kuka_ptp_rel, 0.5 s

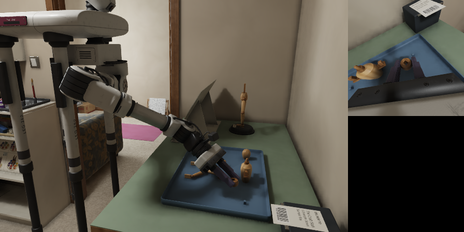R joints 82 103 -116 119 21 -44 -81, 774 -254 59, 78 -25 -58, -32 -95 -3, 29. Torso joints 669. Base. Camera 786 -991 477, -25 93 -28, 96 26 -1

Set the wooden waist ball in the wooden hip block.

PTP_REL {A1 1.27, A2 6.31, A3 7.15, A4 10.82, A5 7.66, A6 0.64, A7 1.83}
GRIP(0.4)
